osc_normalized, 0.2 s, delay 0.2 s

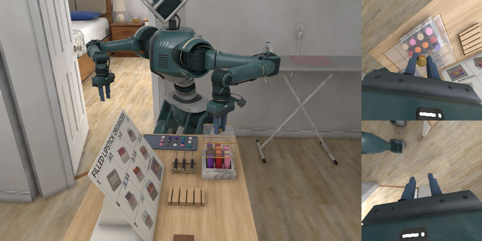R 365 -142 149, 0 0 -100, 91 40 1, 33. L 169 518 179, 0 0 -100, 100 10 0, 25. Base. Camera 895 1282 736, -52 -73 -44, -81 58 -1

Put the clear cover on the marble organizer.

[0.000, 0.000, 0.000, 0.000, 0.000, 0.000, 0.41, -0.004, 0.003, -0.031, 0.000, 0.000, 0.000, 0.77, 0.000, 0.000, 0.000]
